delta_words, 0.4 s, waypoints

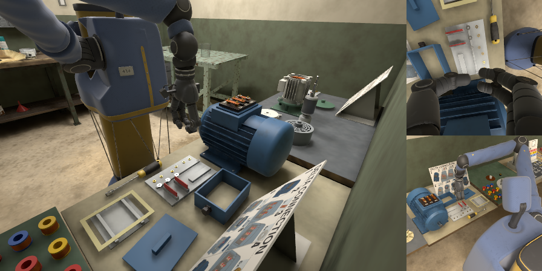R -53 336 617, -1 100 0, -54 -1 84, 13, tips 0 -18 159, 15 17 160, -15 17 160. Camera 534, 1 51 86, 100 -2 0

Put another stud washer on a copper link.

R left 37 down 89 near 29 cw 34 open 1t500500500i500501500m500500499
